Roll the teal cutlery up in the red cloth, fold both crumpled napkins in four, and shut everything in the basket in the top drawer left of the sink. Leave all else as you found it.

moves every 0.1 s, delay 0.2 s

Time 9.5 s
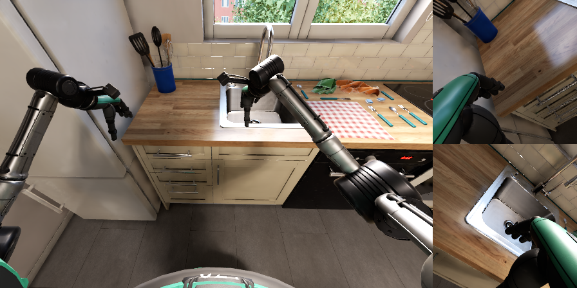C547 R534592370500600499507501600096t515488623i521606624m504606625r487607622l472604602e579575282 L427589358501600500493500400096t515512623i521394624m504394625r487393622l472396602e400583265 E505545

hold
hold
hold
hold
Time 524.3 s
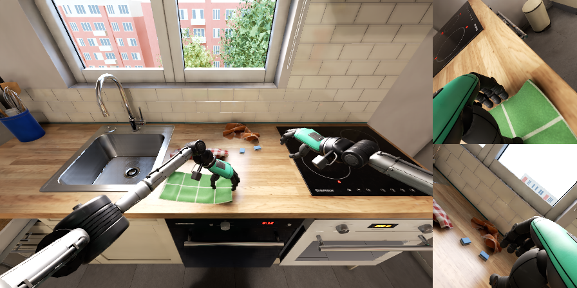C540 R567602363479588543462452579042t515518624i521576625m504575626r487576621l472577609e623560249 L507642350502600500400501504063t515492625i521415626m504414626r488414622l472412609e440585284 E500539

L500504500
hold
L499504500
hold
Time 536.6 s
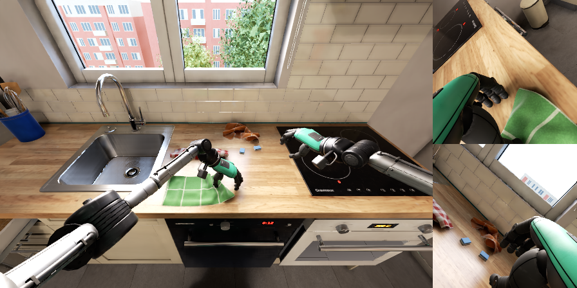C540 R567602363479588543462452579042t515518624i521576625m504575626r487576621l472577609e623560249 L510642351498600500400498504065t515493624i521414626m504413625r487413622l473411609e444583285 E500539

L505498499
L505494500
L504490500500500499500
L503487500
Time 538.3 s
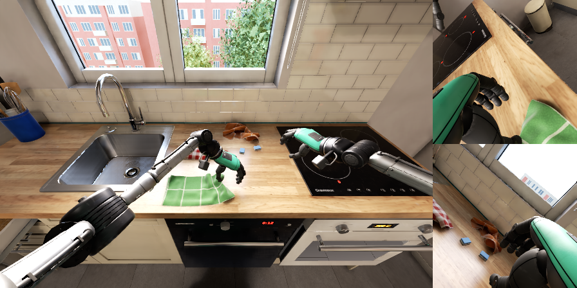C540 R567602363479588543462452579042t515518624i521576625m504575626r487576621l472577609e623560249 L512631351500600500400500503053t515489624i521420625m504421625r487420622l473419609e442582286 E500539

L462493497500499499500t500496500e469502492
L460497498500499498500t501495500i500502500
L459499498t500499500
L459501498499499498500t500496500i500502500m500502500
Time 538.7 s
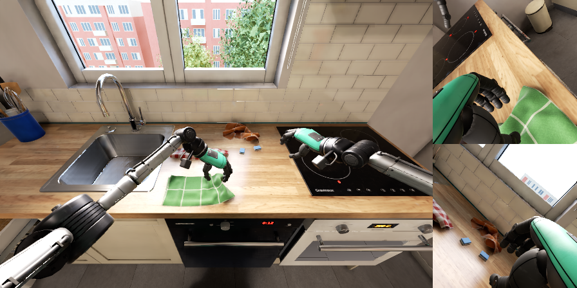C540 R567602363479588543462452579042t515518624i521576625m504575626r487576621l472577609e623560249 L498628350502600500400502502045t515484624i521424625m504424625r487423622l473421609e432584283 E500539

L460500498499499498500t500501500i500499500m500501500
L460499498500499498500i500499500m500499500
L459500498500499498500m500499500
L460501498
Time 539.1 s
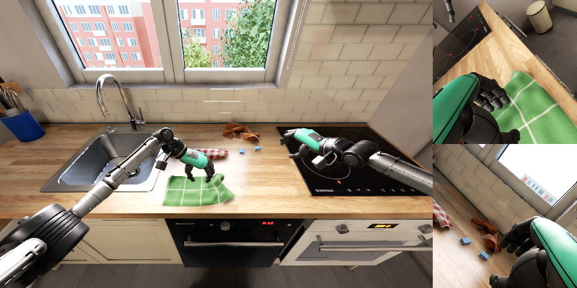C540 R567603363479588543462452579042t515518624i521576625m504575626r487576621l472577609e623560249 L482628349505600500400505501042t515481624i521424625m504425625r487423622l473421609e421585278 E500539

L463503498499499499500
L468504499500499499500
L472507499500500498500
L476509499
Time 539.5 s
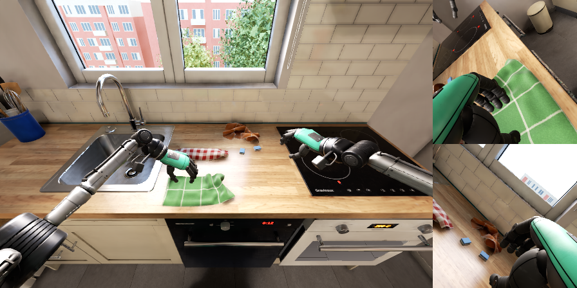C540 R567602363479588543462452579042t515518624i521576625m504575626r487576621l472577609e623560249 L466629349507600500400507499044t515483624i521424625m504424625r487423622l473421609e412585274 E500539

L479511499499500499500
L482512499
L484510499500500499500
L487507499
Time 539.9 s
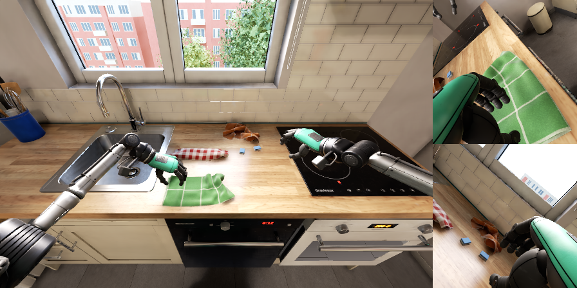C540 R567602363479588543462452579042t515518624i521576625m504575626r487576621l472577609e623560249 L457633348509600500400509499044t515483624i521424625m504424625r487423622l473421609e409585271 E500539

L491505500
hold
hold
L500499500
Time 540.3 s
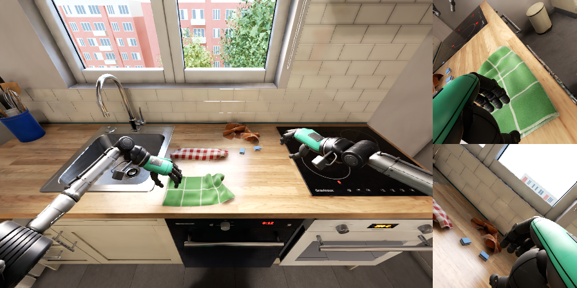C540 R567602363479588543462452579042t515518624i521576625m504575626r487576621l472577609e623560249 L452636348510599500401510500044t515483624i521424625m504424625r487423622l473421609e408585270 E500539

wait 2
L500502500
L500505500
L501508500
L501510500500500501500
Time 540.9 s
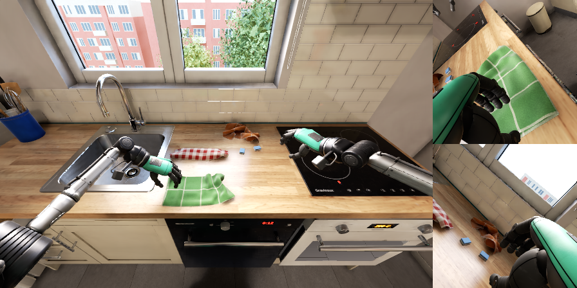C540 R567602363479588543462452579042t515518624i521576625m504575626r487576621l472577609e623560249 L452636348510600500400510500044t515483624i521424625m504424625r487423622l473421609e408585270 E500539

L500510500
L500507500
L500504500
hold
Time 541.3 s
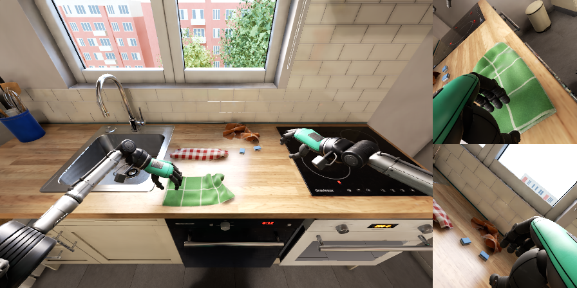C540 R567602363479588543462452579042t515518624i521576625m504575626r487576621l472577609e623560249 L452640348509600500400509500044t515483624i521424625m504424625r487423622l473421609e409586270 E500539

hold
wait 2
L500501500
L500502500
L501502500
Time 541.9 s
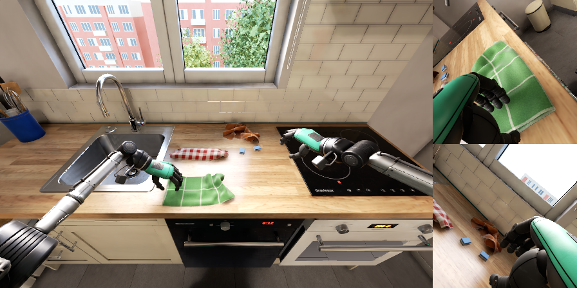C540 R567602363479588543462452579042t515518624i521576625m504575626r487576621l472577609e623560249 L452641348509600500400509500044t515483624i521424625m504424625r487423622l473421609e409586270 E500539

L501502500
L500502500
L500502499
L500502499
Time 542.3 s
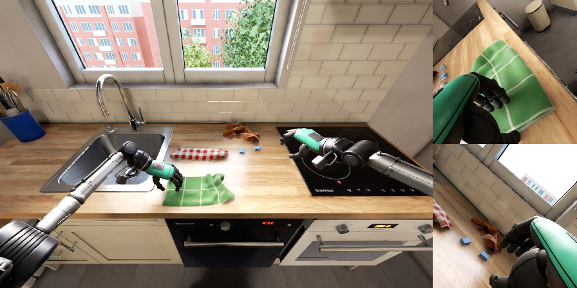C540 R567602363479588543462452579042t515518624i521576625m504575626r487576621l472577609e623560249 L452642348509600500400509500044t515483624i521424625m504424625r487423622l473421609e410586271 E500539

L500502500
L500502500
L500502500
L500503500
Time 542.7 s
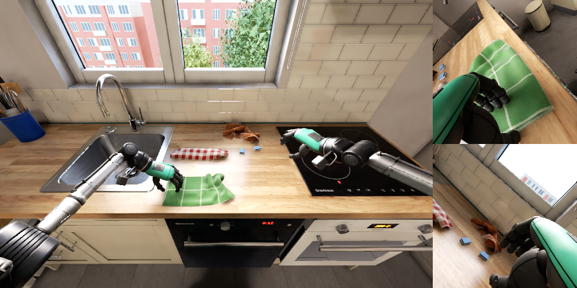C540 R567602363479588543462452579042t515518624i521576625m504575626r487576621l472577609e623560249 L452643348509600500400509500044t515483624i521424625m504424625r487423622l473421609e410586270 E500539

hold
L500502500
hold
Lt499499501
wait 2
L500503499499500501500
L501503500499500504500
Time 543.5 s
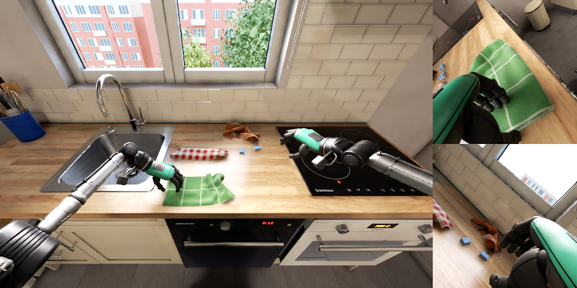C540 R567602363479588543462452579042t515518624i521576625m504575626r487576621l472577609e623560249 L452643348509600501400509500044t516483625i521424625m504424625r487423622l473421609e410586271 E500539

L501503500499500504500t499500500
L500502500500500502500
L500502500
hold
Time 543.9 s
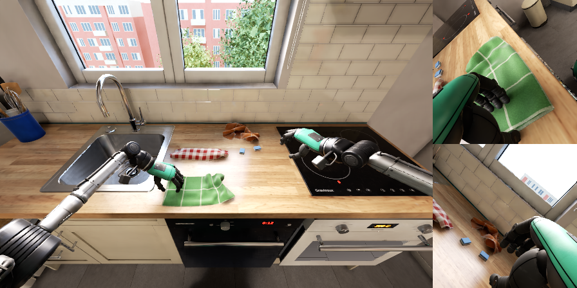C540 R567602363479588543462452579042t515518624i521576625m504575626r487576621l472577609e623560249 L452643348504600499400504499043t515482625i521424625m504424625r487423622l473421609e410586271 E500539

hold
Lt499500499
hold
L500502500
L500502500t499501500
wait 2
L500502500500500501500
L500503500500500503500
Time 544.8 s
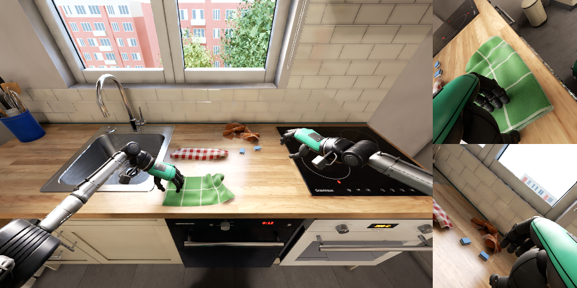C540 R567602363479588543462452579042t515518624i521576625m504575626r487576621l472577609e623560249 L452643348504600500400504499044t515483624i521424625m504424625r487423622l473421609e410586271 E500539

L500502500500500503500
L500502500500500502500
hold
L499503500t501499500
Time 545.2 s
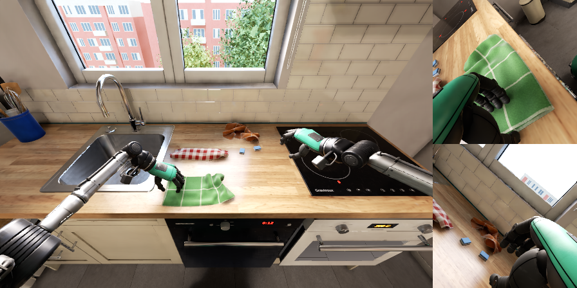C540 R567602363479588543462452579042t515518624i521576625m504575626r487576621l472577609e623560249 L452643348501600500400501499044t514483624i521424625m504424625r487423622l473421609e410586271 E500539

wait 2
L499502500i499500501
hold
Lm500499501
Li500499500
hold
L499503500500499500500t500495500i500506500m500505500r500506500l500504500
L499503500500499499500i500506500
L498503500500500499500i500506500m500505500r500506500
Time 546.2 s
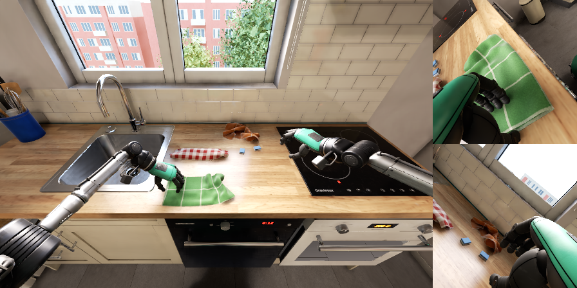C540 R567602363479588543462452579042t515518624i521576625m504575626r487576621l472577609e623560249 L452643348501600500400501499043t515482624i521424626m504424625r487423622l473421609e410586272 E500539

Lt500497500i500506500m500505500r500506500l500504500
L499503500500500500500t500497500i500506500m500505500r500506500l500504500
Lt500497500i500507500m500505500r500506500l500504500
Lt500496500i500507500m500505500r500506500l500504500
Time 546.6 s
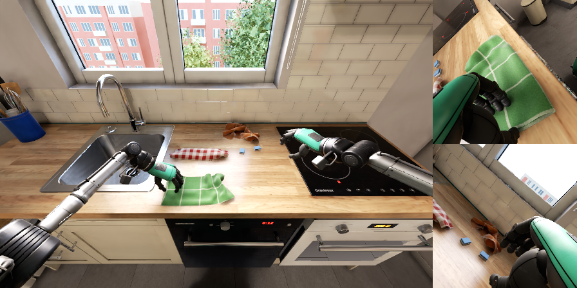C540 R567602363479588543462452579042t515518624i521576625m504575626r487576621l472577609e623560249 L452643348503600500400503499033t515478624i521430626m504430625r487430622l473425609e410586271 E500539

Lt500495500i500507500m500505500r500506500l500505500
Lt500495500i500507499m500505500r500506500l500505500
Lt500495500i500507499m500505500r500506500l500506500
Lt500495500i500507500m500505500r500506500l500506500
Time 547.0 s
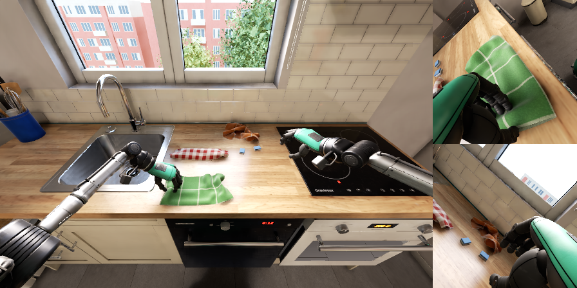C540 R567602363479588543462452579042t515518624i521576625m504575626r487576621l472577609e623560249 L452643349503600500400503499023t515475624i521438626m504436625r487438622l472431610e410586271 E500539

L499502499t500495500i500505500m500505500r500506499l500506500
Lt499494500i500506500m500505500r500506499l500506500
Lt500493500i500507499m500505500r500506500l500506500
L500503500t500493500i500507499m500506500r500505500l500506500
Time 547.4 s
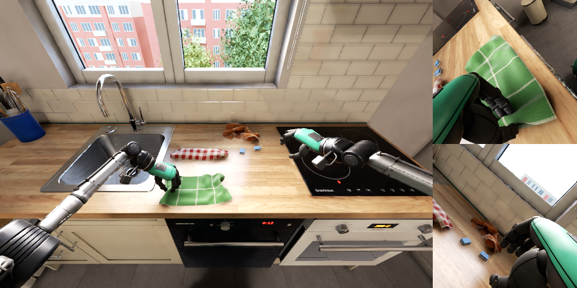C540 R567602363479588543462452579042t515518624i521576625m504575626r487576621l472577609e623560249 L452643348503600500400503499012t515471625i521445626m504443626r487446622l472439610e410586271 E500539

Lt500491499m500505500r500504500l500506500
Lt500494499i500503499m500505500l501506500
Lt500489497i499504498m500501499l501505499
L500503500t501480494i499510497m500503498
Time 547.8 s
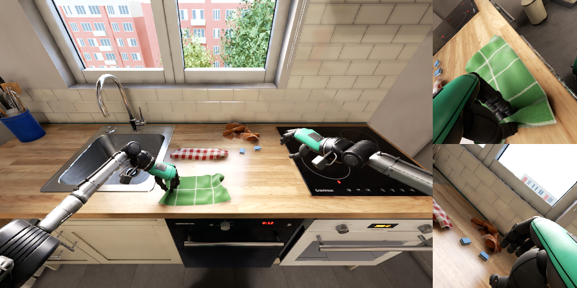C540 R567602363479588543462452579042t515518624i521576625m504575626r487576621l472577609e623560249 L452643349502600500400502499005t515470626i521449626m504449626r487452622l472446610e410586271 E500539

Lt502472490i498514494m500505497
Lt504473490i498514494
Lm501506497
Li500514494
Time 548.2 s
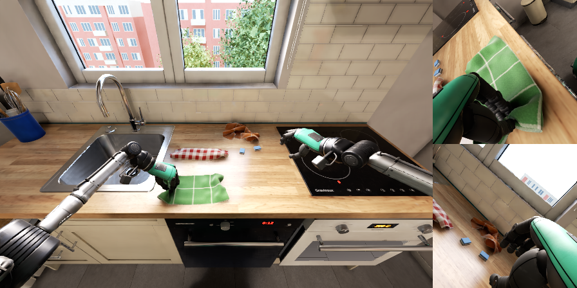C540 R567602363479588543462452579042t515518624i521576625m504575626r487576621l472577609e623560249 L452643348502600500400502499000t514463624i521451625m504450625r487453622l473451609e410586271 E500539

hold
hold
hold
hold
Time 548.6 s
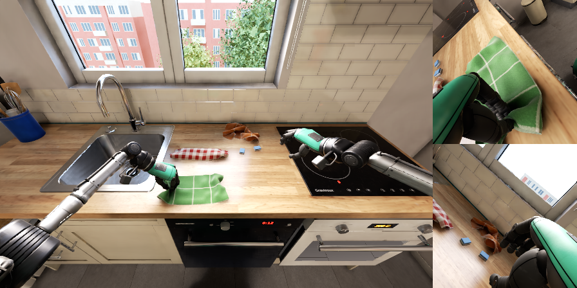C540 R567602363479588543462452579042t515518624i521576625m504575626r487576621l472577609e623560249 L452643348503600500400503499000t512463624i518450625m504450625r487453622l473451609e410586271 E500539

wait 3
L499500500
L498498500
L497494500
L497490501
L495488501500500499500
L492487502500500497500
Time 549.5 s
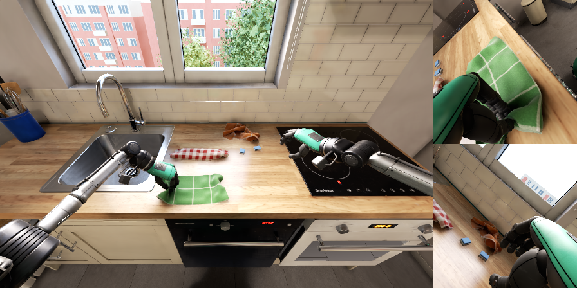C540 R567602363479588543462452579042t515518624i521576625m504575626r487576621l472577609e623560249 L452642348502600500400502499000t512463624i518450625m505450625r487453622l473451609e410586271 E500539

L487487502500500495500
L484486503500500493500
L482487503500501493500
L482487503500501493500
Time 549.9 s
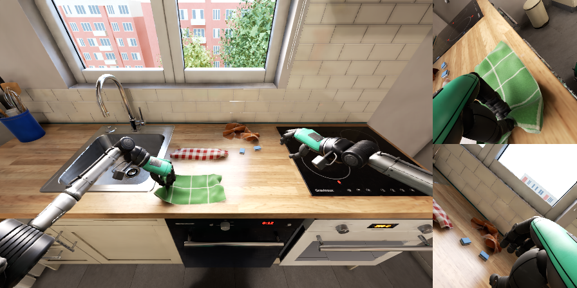C540 R567602363479588543462452579042t515518624i521576625m504575626r487576621l472577609e623560249 L449637349506600500400506499000t512463624i518450625m505450625r487453622l473451609e408584271 E500539

L481488503499500493500
L480489503499500493500
L480490503500500493500
L480492502500500493500
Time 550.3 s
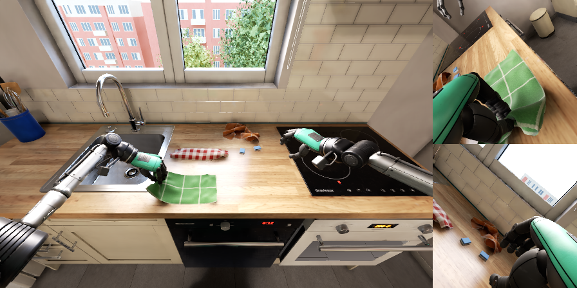C540 R567602363479588543462452579042t515518624i521576625m504575626r487576621l472577609e623560249 L442632350516599500401516500000t512463624i518450625m505450625r487453622l473451609e406582271 E500539

L479493502500500494500
L480493501500500494500
L484494501500500495500
L489495501500500497500
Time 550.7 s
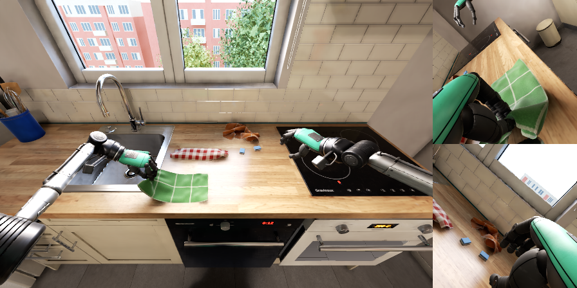C540 R567602363479588543462452579042t515518624i521576625m504575626r487576621l472577609e623560249 L434628351526597500403526500000t512463624i518450625m505450625r487453622l473451609e405580273 E500539

L494497501
hold
hold
hold
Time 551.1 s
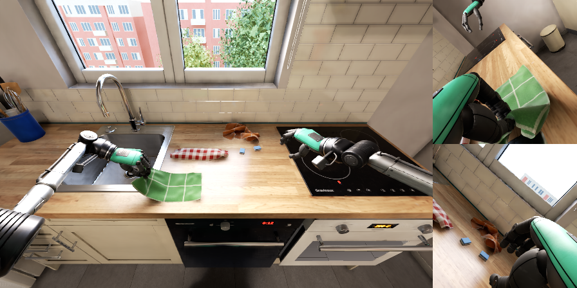C540 R567602363479588543462452579042t515518624i521576625m504575626r487576621l472577609e623560249 L429626351531595500405531500000t512463624i518450625m505450625r487453622l473451609e405578275 E500539

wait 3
L503499500
L507498500500500502500
L512496501500500504500
L515494501500500505500
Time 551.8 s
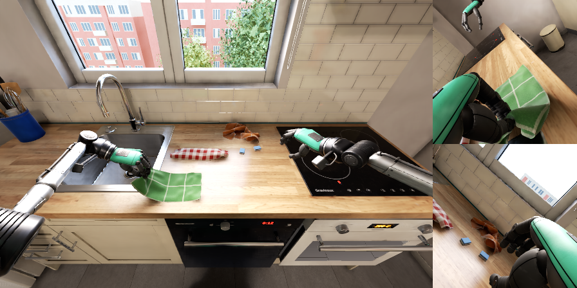C540 R567602363479588543462452579042t515518624i521576625m504575626r487576621l472577609e623560249 L429626351530595500405530500000t512463624i518450625m505450625r487453622l473451609e405578275 E500539

L518493501500500505500
L518493501500500506500
L519493502500500506500
L519494502500500506500
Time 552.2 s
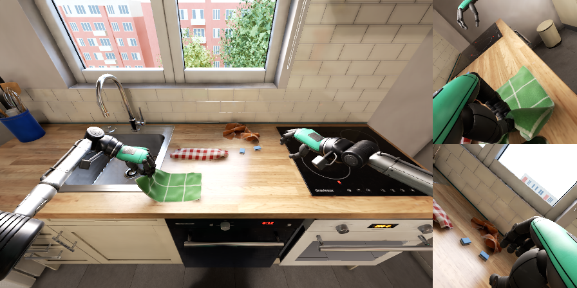C540 R567602363479588543462452579042t515518624i521576625m504575626r487576621l472577609e623560249 L435625352524597500403524500000t512463624i518450625m505450625r487453622l473451609e405579274 E500539

L519495502500500506500
L519497501500500507500
L519500500500500508500
L520502500500500509500
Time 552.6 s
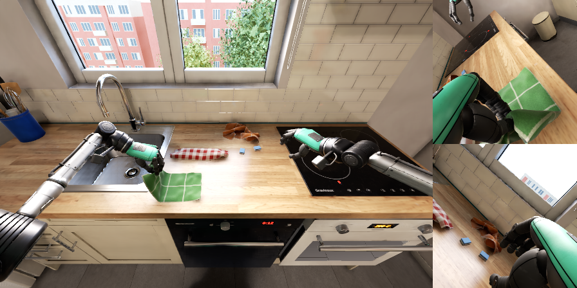C540 R567602363479588543462452579042t515518624i521576625m504575626r487576621l472577609e623560249 L442622353515599500401515500000t512463624i518450625m505450625r487453622l473451609e406580274 E500539

L520503501500500510500
L520503501501500510500
L520503500501500510500
L520503500500500509500e507497508
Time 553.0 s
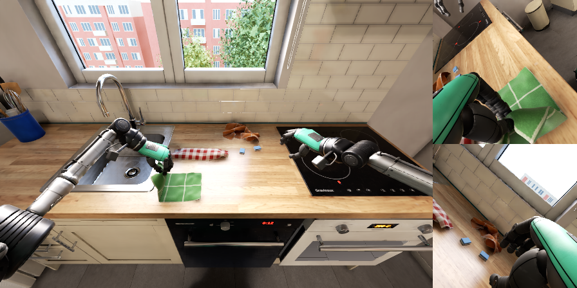C540 R567602363479588543462452579042t515518624i521576625m504575626r487576621l472577609e623560249 L449623353503600499400503500000t512463624i518450625m505450625r487453622l473451609e408580276 E500539

L519504501500500509500
L518506501500500510500
L518507500500500510500
L517509500500500510500
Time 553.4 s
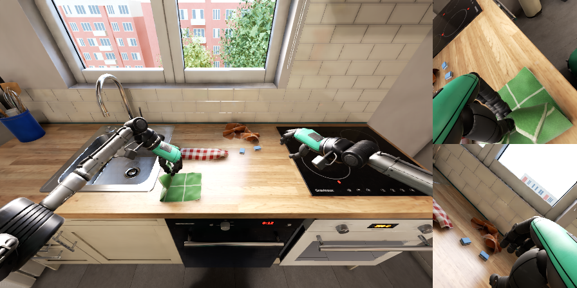C540 R567602363479588543462452579042t515518624i521576625m504575626r487576621l472577609e623560249 L457625353489599499401489499000t513463624i518450625m505450625r487453622l473451609e412579279 E500539

L517510500500500509500
L517510500501500509500
L517510500501500510500
L516511500500500510500
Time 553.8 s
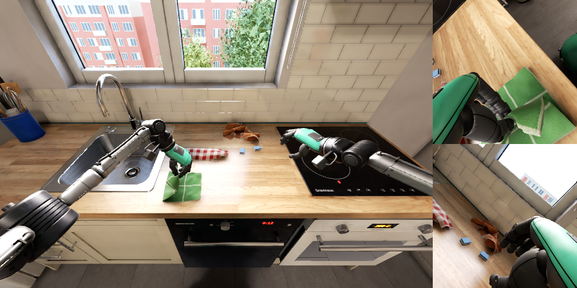C540 R567602363479588543462452579042t515518624i521576625m504575626r487576621l472577609e623560249 L463628354475597499403475499000t513463624i518450625m505450625r487453622l473451609e417579282 E500539

L515512500500500509500
L514514499500500509500
L513514500501500509500
L511514500500500508500
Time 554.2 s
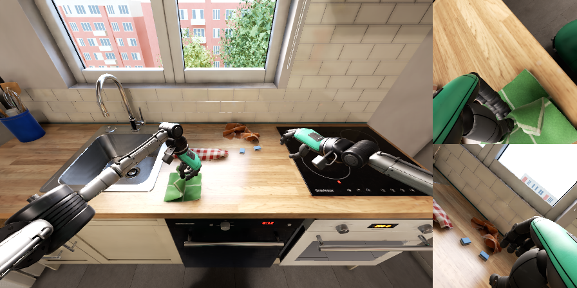C540 R567602363479588543462452579042t515518624i521576625m504575626r487576621l472577609e623560249 L470633354462593499407462499000t513463624i518450625m505450625r487453622l473451609e424579285 E500539

L508511500500501506500
L506508499500501504500
L503503500501500502500
L501501500
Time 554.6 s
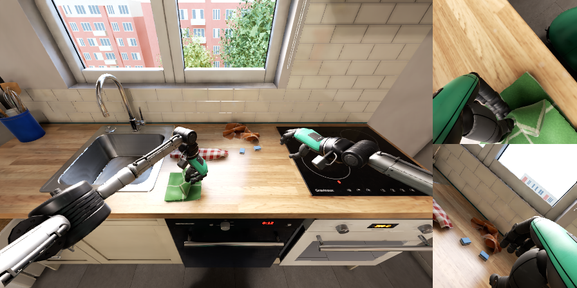C540 R567602363479588543462452579042t515518624i521576625m504575626r487576621l472577609e623560249 L474638354452588499412452500000t513463624i518450625m505450625r487453622l473451609e431578287 E500539

hold
hold
hold
hold
hold
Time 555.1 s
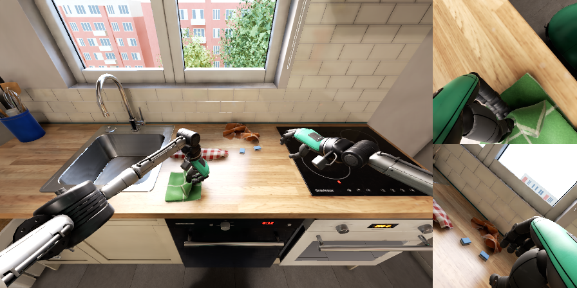C540 R567602363479588543462452579042t515518624i521576625m504575626r487576621l472577609e623560249 L474639354451587500413451499000t513463624i518450625m505450625r487453622l473451609e432578288 E500539

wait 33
Lm500506497
Lt504482493i502509496m500501498r500496501l499496501
Lt503498498i502496500m500491500r499486502l498488502
Lt502511500i502483500m500487500r499479500l499481501
Lt502515501i501482500m500483501r500483499l501481500
Lt501515501i501484500m500487501r501490499l501488499
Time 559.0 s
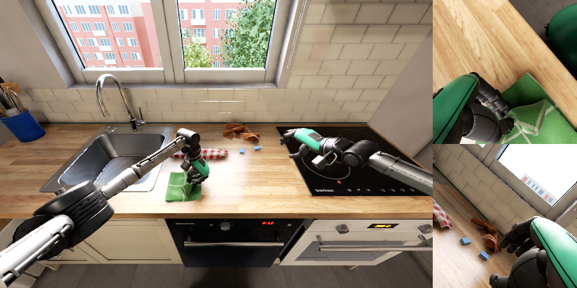C540 R567602363479588543462452579042t515518624i521576625m504575626r487576621l472577609e623560249 L474639354451587500413451499000t514461623i520447625m504445625r487444623l471443610e432578288 E500539

Lt500507500i500493500m500493500r501495500
Lt500502500i500498500
Lr500499500
Li500501500
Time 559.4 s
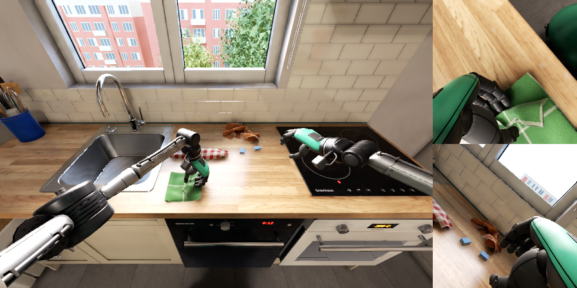C540 R567602363479588543462452579042t515518624i521576625m504575626r487576621l472577609e623560249 L474639354451587500413451499032t515477624i521429625m504430625r487430622l472428610e432578288 E500539

hold
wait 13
L499499500500500498500
L498499499500500494500
L496500499500500489500
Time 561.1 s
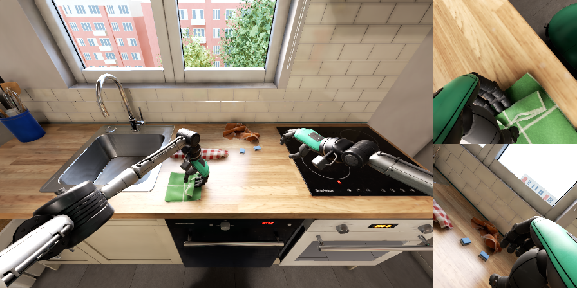C540 R567602363479588543462452579042t515518624i521576625m504575626r487576621l472577609e623560249 L474639354451587500413451499031t515477624i521430625m504430625r487430622l472428609e432578288 E500539

L495500499499500486500
L494499500500500485500
L495499500500500485500
L495500499500500485500
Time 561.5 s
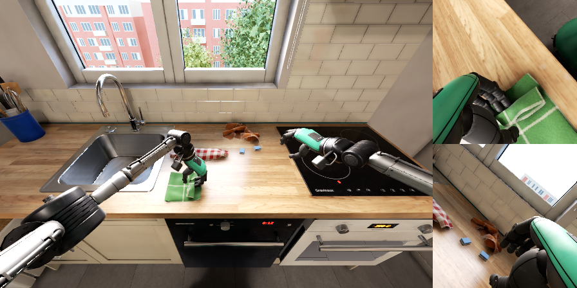C540 R567602363479588543462452579042t515518624i521576625m504575626r487576621l472577609e623560249 L474639354465594499406465499031t515477624i521430625m504430625r487430622l472428609e428580285 E500539

L496500499500500485500
L496500499500500485500
L497500499500500484500
L497501499500500484500
